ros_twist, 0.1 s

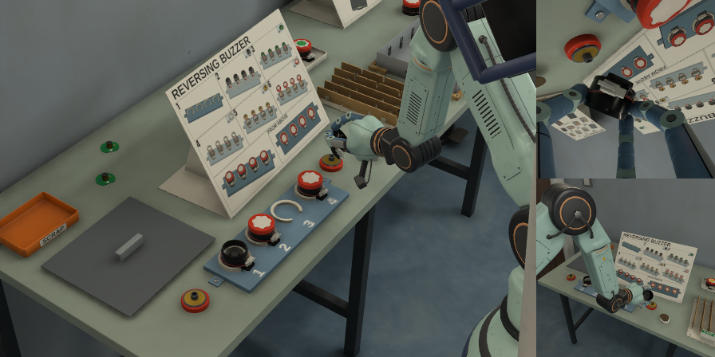R 535 -266 919, 87 -29 -39, 48 37 80, 36, tips 0 -56 147, 10 7 148, -8 6 148. Base. Camera -231 1038 1996, 46 -63 -62, -81 -59 1

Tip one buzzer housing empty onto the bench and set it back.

twist: {linear: {x: 0.010, y: 0.193, z: -0.011}, angular: {x: -0.78, y: 0.66, z: 0.76}}
gripper: {position: 0.021}
thumb: {thumb_x: 0.000, thumb_y: 0.000, thumb_z: 0.000}
index: {index_x: 0.000, index_y: 0.000, index_z: 0.000}
middle: {middle_x: 0.000, middle_y: 0.000, middle_z: 0.000}
cmd_vel: {linear: {x: 0.000, y: 0.000}, angular: {z: 0.00}}
